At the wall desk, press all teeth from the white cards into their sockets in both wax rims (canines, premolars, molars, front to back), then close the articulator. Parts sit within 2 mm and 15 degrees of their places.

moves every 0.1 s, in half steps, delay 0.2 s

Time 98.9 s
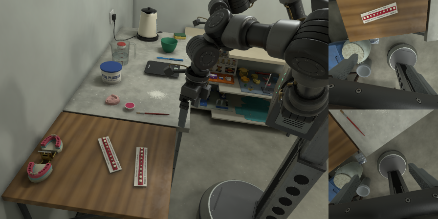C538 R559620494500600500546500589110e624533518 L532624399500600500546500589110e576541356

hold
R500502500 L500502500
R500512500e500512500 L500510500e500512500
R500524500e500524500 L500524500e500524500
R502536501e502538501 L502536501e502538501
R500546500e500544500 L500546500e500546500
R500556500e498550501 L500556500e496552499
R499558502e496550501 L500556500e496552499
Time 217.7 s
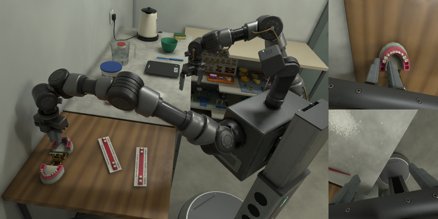C538 R551668514500600500582500557110e620581506 L411685420500600500596500470018e480613412

L565462478500490500500
L591466468500488500500
L606470461500490500500
L615478457500490498500e564448378
L619486456500490498500
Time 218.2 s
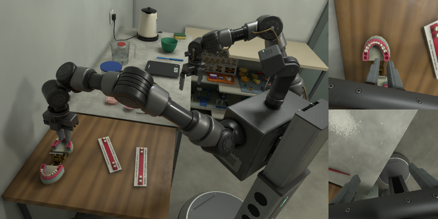C538 R551668514500600500582500557110e620581506 L426678415499600500597501477018e490599395

L620492458500488498500
L620494458500488498500
L619498456500488498500
L621500455500488498500
L621504455500488498500
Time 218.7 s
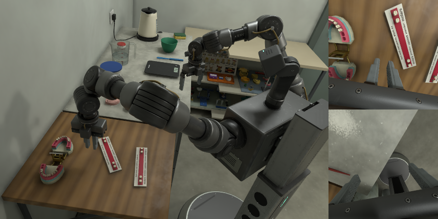C538 R551668514500600500582500557110e620581506 L455676405499600500599501486018e505595366

L619506456500488498500e572508417
L619512456500490498500e576508424
L617516456500488498500
L605518463500488498500
L587520469500488498500
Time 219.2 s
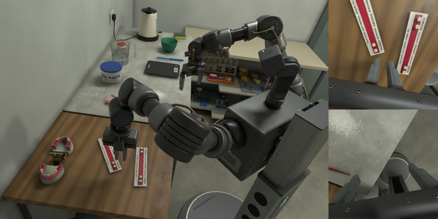C538 R551668514500600500582500557110e620581506 L483678394499600500600501495018e522597346

L561524479499490496500
L538524488499492496500
hold
L506506499
hold
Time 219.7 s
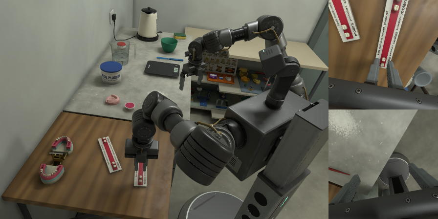C538 R551668514500600500582500557110e620581506 L496683389500600500600500503018e530601338

hold
hold
L500518500
L500536500500498500500
L500544500
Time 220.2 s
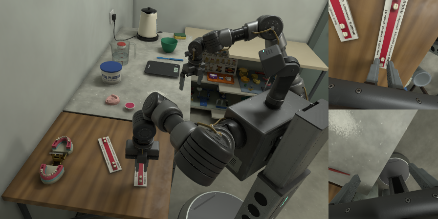C538 R551668514500600500582500557110e620581506 L496684389500600500600500503018e530601338

L500534500
L500522500
L502512500
L502506502
hold
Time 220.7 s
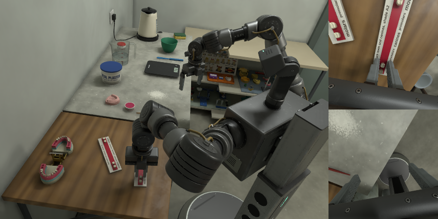C538 R551668514500600500582500557110e620581506 L496691389500600500600500503018e526606337

L500500500
L500500500500500500494
hold
L500500500500500500494
L500500500500500500496
